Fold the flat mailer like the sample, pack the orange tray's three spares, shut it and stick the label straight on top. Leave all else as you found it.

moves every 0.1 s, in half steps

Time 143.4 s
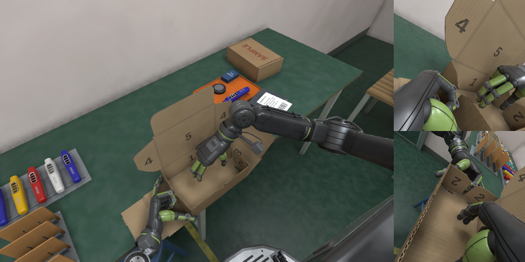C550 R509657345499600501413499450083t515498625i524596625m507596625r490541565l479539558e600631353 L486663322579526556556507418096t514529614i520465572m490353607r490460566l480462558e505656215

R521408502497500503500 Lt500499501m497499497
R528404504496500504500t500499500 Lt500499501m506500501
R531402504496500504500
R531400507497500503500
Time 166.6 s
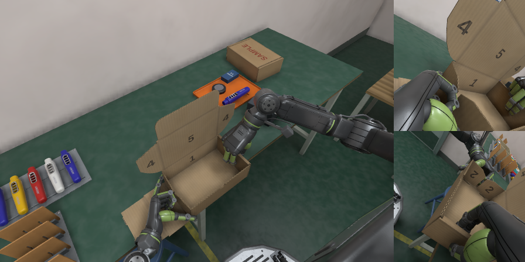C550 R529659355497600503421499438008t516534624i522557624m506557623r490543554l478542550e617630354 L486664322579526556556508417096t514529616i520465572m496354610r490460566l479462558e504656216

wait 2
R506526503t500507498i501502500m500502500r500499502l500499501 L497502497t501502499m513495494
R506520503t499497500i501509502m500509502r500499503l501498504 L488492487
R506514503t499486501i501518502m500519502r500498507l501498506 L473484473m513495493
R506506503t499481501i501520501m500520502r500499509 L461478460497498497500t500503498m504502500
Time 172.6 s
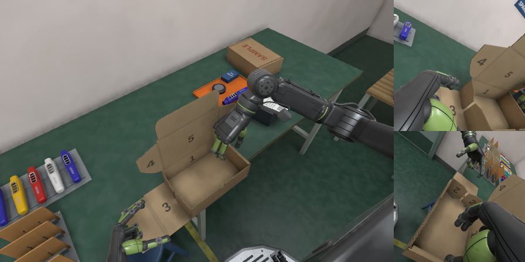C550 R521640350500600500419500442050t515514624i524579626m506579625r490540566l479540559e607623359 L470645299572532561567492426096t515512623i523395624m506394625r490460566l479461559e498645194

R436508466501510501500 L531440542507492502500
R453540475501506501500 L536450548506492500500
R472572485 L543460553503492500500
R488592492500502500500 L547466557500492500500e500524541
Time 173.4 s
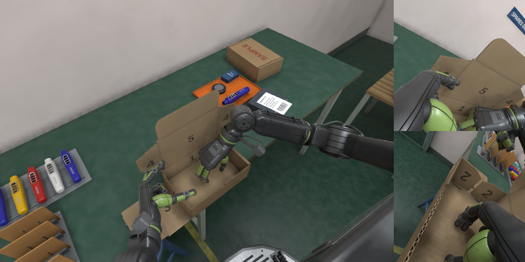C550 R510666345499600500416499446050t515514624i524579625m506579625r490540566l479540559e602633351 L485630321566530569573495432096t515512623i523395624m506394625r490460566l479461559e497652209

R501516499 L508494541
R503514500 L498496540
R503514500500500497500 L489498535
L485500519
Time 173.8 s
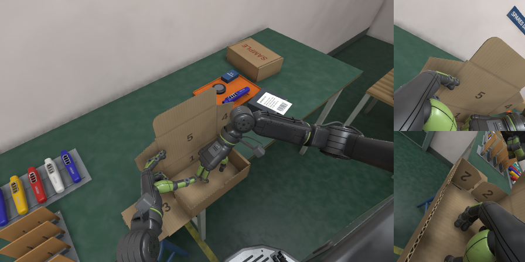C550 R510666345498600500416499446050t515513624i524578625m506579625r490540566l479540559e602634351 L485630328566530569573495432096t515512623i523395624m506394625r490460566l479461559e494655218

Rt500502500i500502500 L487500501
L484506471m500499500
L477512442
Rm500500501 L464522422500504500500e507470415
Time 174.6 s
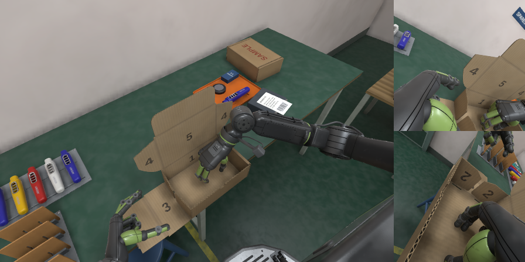C550 R510666345499600500416499446050t515514625i524578626m506579625r490540566l479540559e602634351 L468640299569531565570494428096t515512623i523395624m506394625r490460566l479461559e496645195

Rt500503500 L456550405486502497500
Ri500504500 L463556406483500496500
L471564412485498498500
Rt500503499 L488576422493498498500
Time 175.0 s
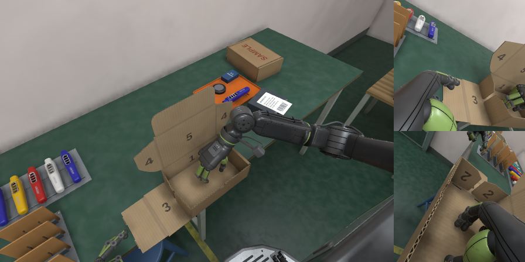C550 R510666345499600500416499446050t515514625i524579625m506579625r490540566l479540559e602634351 L460653279569536562570486430096t515512623i523395624m506394625r490460566l479461559e501640186

L502586434503498497500
Rt500504499 L512586454504496496500
L519578477503496494500
Ri501504500 L527558503502498493500
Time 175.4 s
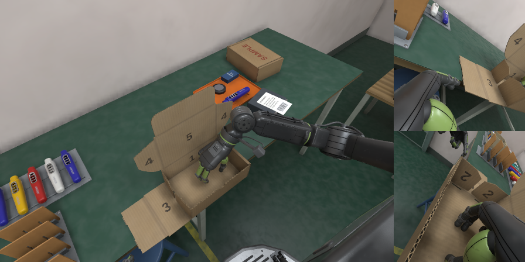C550 R510666345498600500416498446049t515515624i524579625m506579625r490540566l479540559e602634351 L463671270569531566572485432096t515512623i523395624m506394625r490460566l479461559e512642187

L533534524500500494500
Rm500502501 L539514537
Rt500503500 L542502540
L530498527
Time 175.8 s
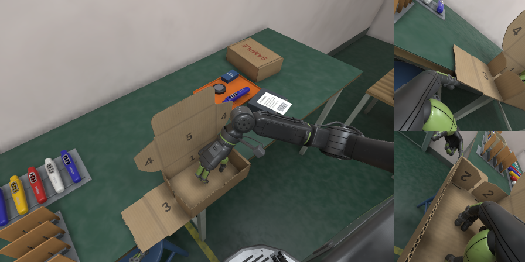C550 R510666345498600500416499446050t515515624i524581625m506579625r490540566l479540559e602634351 L472674277569530565571484432096t515512623i523394624m506394625r490460566l479461559e517644189

Rt499502501m499502501
Ri500502501 L500498503
Ri500501501
hold
Ri499500500
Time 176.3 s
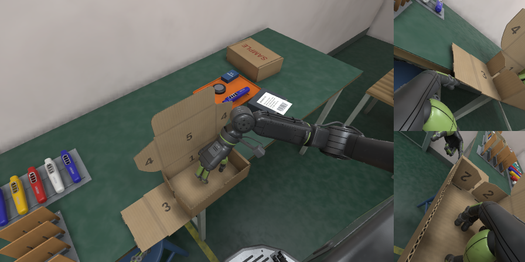C550 R510666345498600500416499446050t515515625i524581626m506579625r490540566l479540559e602634351 L472673277569530565571484432096t515512623i523394624m506394625r490460566l479461559e518644189

Rt500501500 L498500504
Ri499499500m501501501 L497500506
hold
hold
Ri500498500m501502501
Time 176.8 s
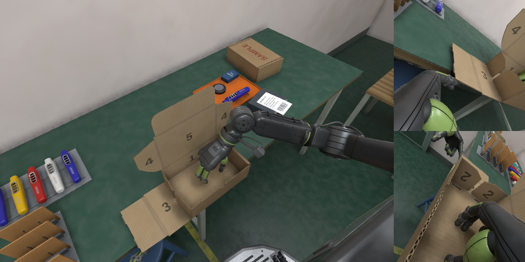C550 R510666345498600500416499446050t515514625i524581626m506579625r490540566l479540559e602634351 L472674277569530565571484432096t515512623i523394624m506394625r490460566l479461559e517645190

hold
Rt500501499
hold
Ri499498499
Ri499498500
Ri499497500m501503501 L500494503501500504500t500486502i500511501m500509500
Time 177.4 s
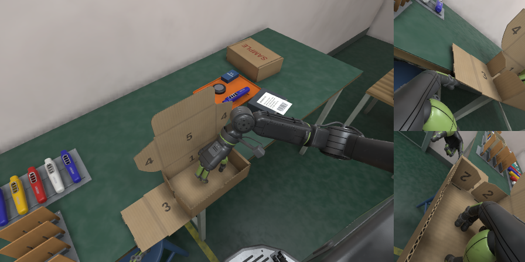C550 R510666345498600500416498446050t515514624i523579625m506579625r490540566l479540559e602634351 L472673277569531565571484432096t515512623i523395624m506394625r490460566l479461559e517645190

Ri500498500 L503480506509502516500t500483502i500514501m500512500
Rm500504501 L505468512514506528500t500484501i501513500m500512500
L504464516517508533500t500489500i501511500m500512500
Rt500501501 L501464518520510536500t500489500i501512500m500512500
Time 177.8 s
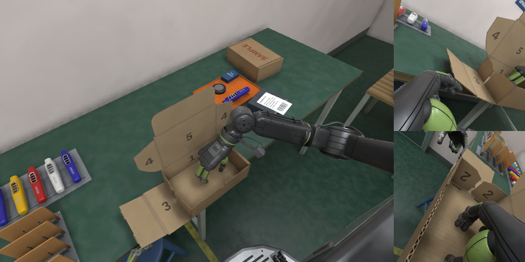C550 R510666345498600500416498446050t515515624i523579625m506579625r490540566l479540559e602634351 L472667280565537566569507428066t515493625i524413625m506410625r490460566l479461559e519646191

L499466523522514542500t500493500i500505500m500512500
L499470525523518546500t500495500i500505500m500505500
L499472528522518548500i500503500m500505500
L499474531521518546500t500494500i500504500m500502500r500500499
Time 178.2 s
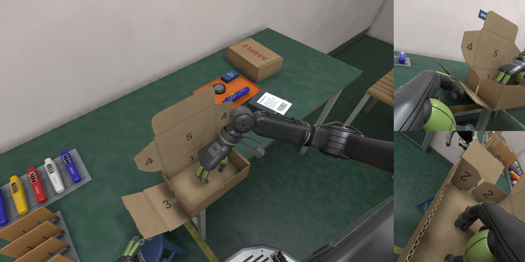C550 R510666345499600501416499446049t515515625i523579625m506579625r490540566l479540559e602634351 L471661285559548566551541424051t515486625i523420625m506419625r490460566l479461559e518649197

L498474534521522546500t501482497i500509499m500509498r500500497l500500498
L500476535519524545500t500501500i501500500m500501500r500500499l501500500
L501476537519524545500t500505500r500500501l500500501
Rm501504501 L501478537521526543500i501494501
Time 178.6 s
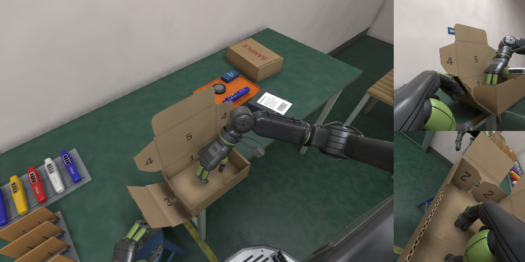C550 R510666345499600501416499446049t515515625i523579625m506579625r490540566l479540559e602634351 L471657292553557564519565426046t515483624i524423625m506421625r490460566l479461559e510653203

Rt500499500i501499500 L503478538521530541500i500495500
L505478541521532541500
L507478543518534540500i500496500
Rm500505501 L511478542517534536500
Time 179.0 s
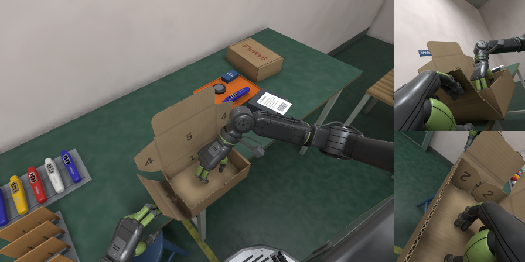C550 R510666345499600501416499446049t516515624i524579625m507579625r490540566l479540559e602634351 L472652300550562560480576438049t515485624i524420625m506421625r490460566l478461560e498654212

Rt499499500 L512482540514532530500
L515484537510530523500
Rm499505501 L517486536508526517500
L521488535506524513500
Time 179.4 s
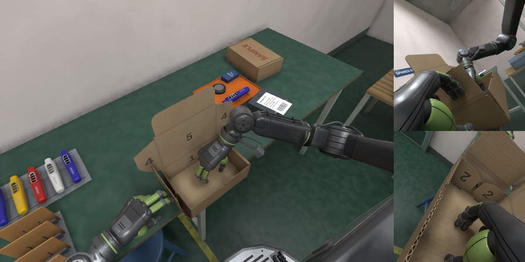C550 R510666345499600500416499446050t515515624i524579625m506580625r490540566l479540559e602634351 L475650308552566554456575451050t515485624i524420625m506421625r490460566l478461560e488653221

Ri500500501 L525490537504520510500i500499500
Rt499499500 L532492538503514506500
L537498537506504497500
Ri499501500m500503501 L537502534506496495500i500499500
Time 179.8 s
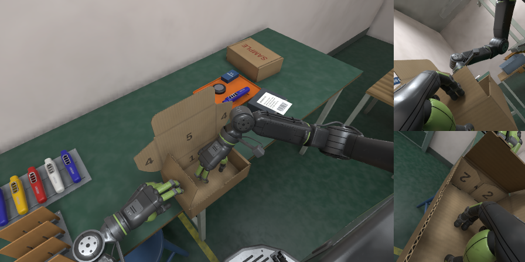C550 R510666345498600500416498446050t515514624i524578626m506581625r490540566l479540559e602634351 L482649315555565552451576458048t515485624i524422625m506421625r490460566l478461560e486653229

Rt498499500m500502501 L531504528501496499500
L526504522494500505500
Ri500502500m501501501 L520506516488502514500
L516506515482504522500
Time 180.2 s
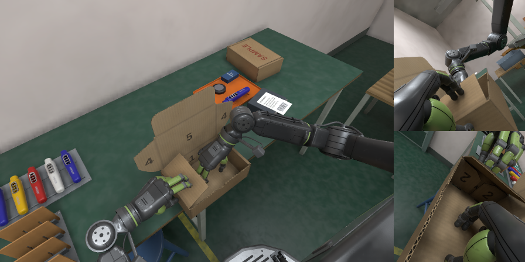C550 R510666345498600500416498446051t515514624i524578625m506581625r490540566l479540559e602634351 L487650319551571548446570454050t515485624i524419625m506421625r490460566l478461560e487654230

Rm501500501 L518506514470508535500
L518510514461510546500i500501500
Rt498500500i500502500 L515516513457506550500
Rm501499501 L512524510458500552500m501499501e453474538
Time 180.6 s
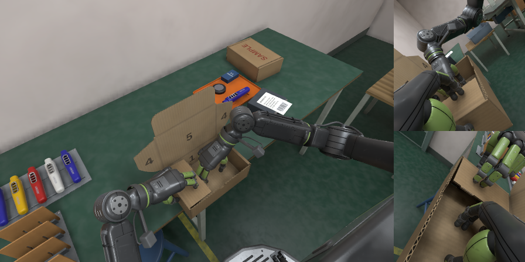C550 R510666345498600500416498446051t515514624i524579625m506581625r490540566l479540559e602634351 L489654321525594522425533443050t515486624i524420625m506421625r490460566l478461560e475649235

L510530508461498552500i500501500e465478545
Ri500502500 L505528506465498545500m501499501
Rm501498501 L501516504480500526500
L500504503494500508500
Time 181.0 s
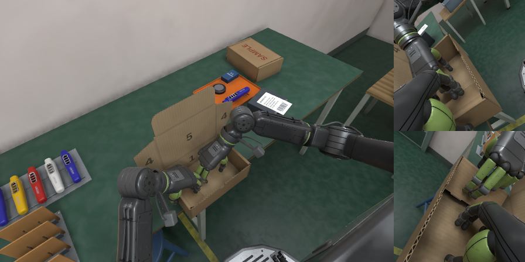C550 R510666345498600500416498447052t516514624i524581625m506581625r490540566l479540559e602634351 L489659321499600503420500439050t515486624i524420625m507420626r490460566l478461560e470645243

Ri500499500m501497501 L500500500m499500500
Lm499501500
Rt499505500i500498500m500497500r500500499 L499502499501500501500t500495500
Rt500510499i500496500m500495499r500500497l500500498 L497504497504500507500
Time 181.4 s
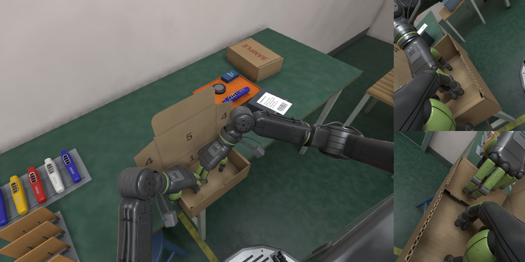C550 R510666345498600500416498447051t516514624i524580625m507581625r490540566l479540559e602634351 L489659321498600503421501439050t515485624i524420625m506419626r490460566l478461560e470645243

Rt500513499i500495500m500494499l501500497 L495504494507500510500m500501499
Rt500510499r500500497 L493506493508500512500t500496500
Rt500505500i500496500m500499500r500500497l501501498 L493506493507500510500t500496500i500501500
Rt500501500m500501500r500500497l500500498 L495504494507500510500i500501500
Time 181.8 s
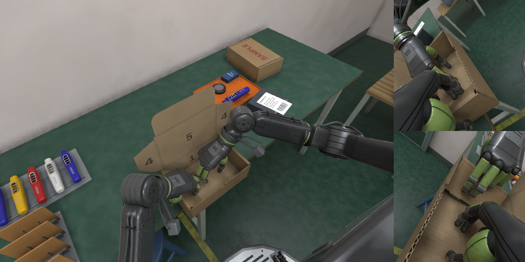C550 R510666345498600500416498446042t516520624i524580625m507575625r490540562l479540556e602634351 L487660320490599509421497439044t515479624i524418625m506419625r490460566l478461560e469645239

Rt500498500i500497500m500502500r500500497l500500498 L496504496505500509500t500497500i500501500
Ri500498500r500501498 L496502496505500509500t500497500i500501500
Rt500497500m500502500r499501500 L497502497504500507500t500497500i499501500
Ri500499500r499501502l500500501 L499502499505500506500t500497500i499501500
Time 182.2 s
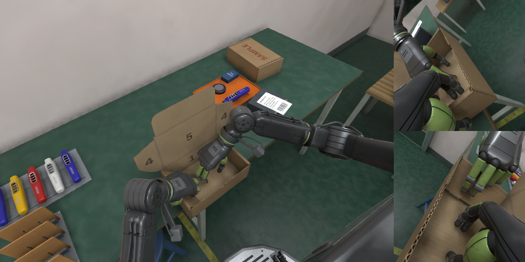C550 R510666345498600500416498446044t515519624i524579625m507578625r490541560l479540554e602634351 L486661319485598513421495439042t516475624i524417625m506419625r490460566l478461560e470645236

Rt500497501l500500502 L500502497505500506500t499497500i499501500
Rr500500502l500500502 L500500497504500507500t499497500
Rr500499502l500500502 L499500499504500507500t500497500i500501500m500500501
Rt500496500 L499502499504502507500t500497500i500501500m500500501
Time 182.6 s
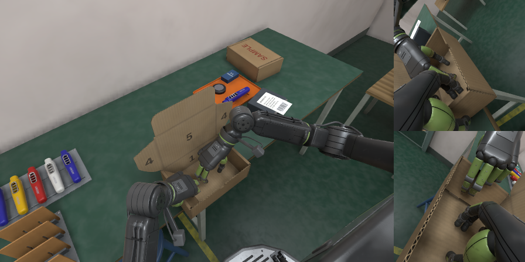C550 R510666345498600500416499446044t515519624i524579625m507578625r490541562l478540557e601634351 L486661319481597516421494439039t515472624i524417625m506419625r490460566l478461560e470645234

Rr500500502 Lt500497500i500501500m500501500
Rl501500501 L499500499501500501500t500497500m500500499
Rm500501501r500500501 Lt500497500
Li500501500
Lt500498500i500501500
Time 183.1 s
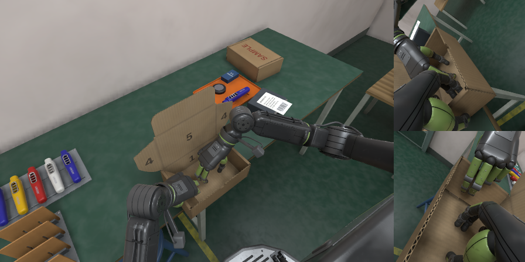C550 R510666345498600500416498446045t515519623i524579625m507578625r490541564l479540558e602634351 L486661319479596518420494440036t515468624i524416625m506418625r490460566l478461560e470645233

Lt500497500
L500500500i500501500
Lt500497500
Li500501500
Lt500497500
Lt500500499
Lt501487495i499509500m500508499r500500498l501500499
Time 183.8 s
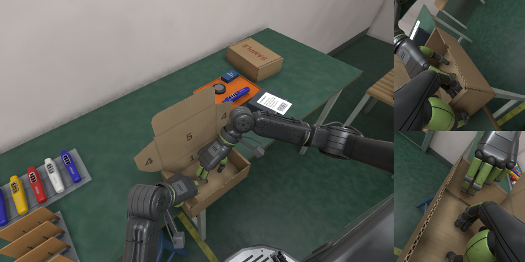C550 R510666345498600500416498446045t515519623i524579625m507578625r490540564l479540558e602634351 L486661318479596518421494440032t515464625i524415625m506418625r490460566l478461560e470645233

Lt503474488i499516499m499515497r500500497l501500497
Lt504467482i498520497m499518495
Lt504469484r500500497l501500497
Lt504469484i499514498m500512497r500500497l501500498
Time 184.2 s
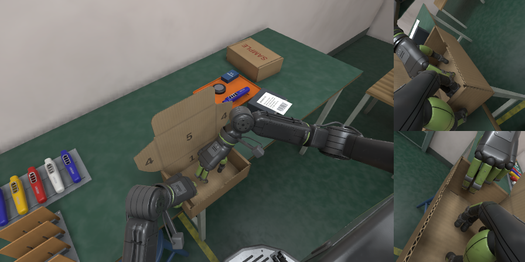C550 R509666345498600500416498446045t515518623i524578625m507577625r490540564l479540558e602634351 L485661318479596517421493440018t516458622i523425625m506426624r490460563l479461557e470645232

Li499513498l501500498
Lr500500497l500500498
Lm500513496l500500498
Lr500499497l500500498
hold
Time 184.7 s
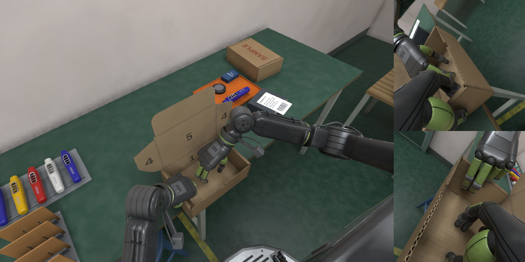C550 R509666345498600500416498446045t515518623i524578625m507577625r490540564l479540558e602634351 L485661318479596517421493439017t516458623i523424625m506426624r490460559l479461553e470645232

Lr500499498l500499498
L506498503501500499500
L506496503506500495500
L504494502508500490500t503470484r500499499l500499499
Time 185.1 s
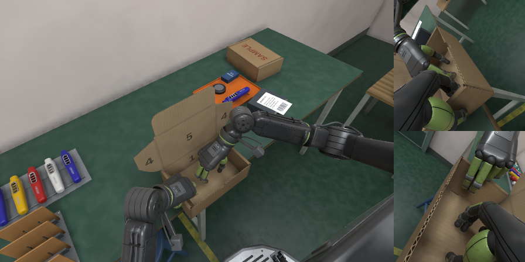C550 R510666345498600500416498446045t515518623i524578625m507578625r490540564l479540558e602634351 L485661318480596519421496439017t516458623i523425625m506427624r490459557l478460552e470645231

L506494503510502488500
L506492503512502486500
L506490503512500486500i499512497r499499499l500499500
L506490503510500488500t503472484
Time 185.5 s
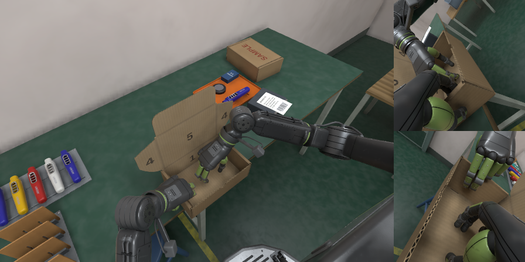C550 R510666345498600500416498446045t515517623i524577625m507577625r490540564l479540558e602634351 L485661318490596526421508439012t516456622i523428625m507429624r490458556l478458551e471646227

L507490505509500489500t503473485r499499499
L507490505509500492500r500499499
hold
L507490505503500497500
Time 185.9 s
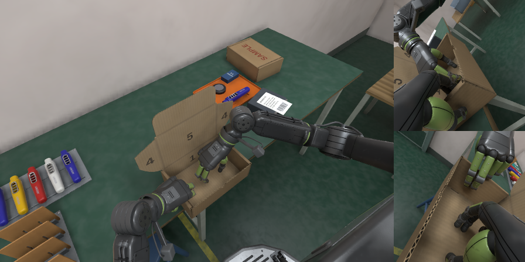C550 R510666345498600500416498446045t515517623i524577625m507577625r490540564l479540558e602634351 L485661318493595529421513440012t516456622i523428624m507429624r490457556l478458551e473646225

hold
Lt502471484i499512497m499513496
Lt502470484
hold
